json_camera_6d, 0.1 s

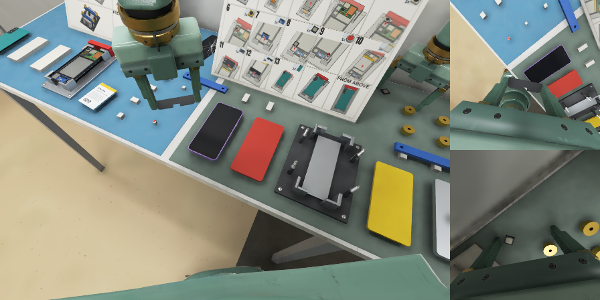R 484 -153 585, 0 51 86, 67 64 -38, 101. L -89 -93 375, 0 51 86, 97 -20 12, 67. Base. Camera 1260, 0 -51 -86
{"right": {"position": [0.484, -0.153, 0.585], "rotation": [0.745, -0.575, 0.339, 0.667, 0.640, -0.381], "gripper": 0.101}, "left": {"position": [-0.089, -0.093, 0.375], "rotation": [-0.229, -0.838, 0.495, 0.973, -0.197, 0.116], "gripper": 0.067}, "base": [0.000, 0.000, 0.000]}

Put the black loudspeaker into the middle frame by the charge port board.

{"right": {"position": [0.485, -0.151, 0.586], "rotation": [0.745, -0.578, 0.333, 0.667, 0.637, -0.386], "gripper": 0.098}, "left": {"position": [-0.089, -0.093, 0.375], "rotation": [-0.229, -0.838, 0.495, 0.974, -0.197, 0.117], "gripper": 0.063}, "base": [0.000, 0.000, 0.000]}
